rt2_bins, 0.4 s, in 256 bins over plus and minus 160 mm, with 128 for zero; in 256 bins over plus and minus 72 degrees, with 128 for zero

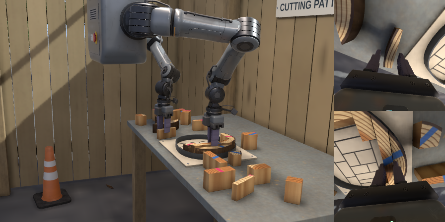R 378 -136 69, 0 0 -100, -4 -100 0, 24. L 280 197 49, 0 0 -100, 28 -96 0, 47. Base. Camera -337 -1415 520, 36 91 -21, 93 -36 1

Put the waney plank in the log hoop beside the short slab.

0 128 128 128 128 128 128 147 128 128 128 128 128 128 203 128 128 128
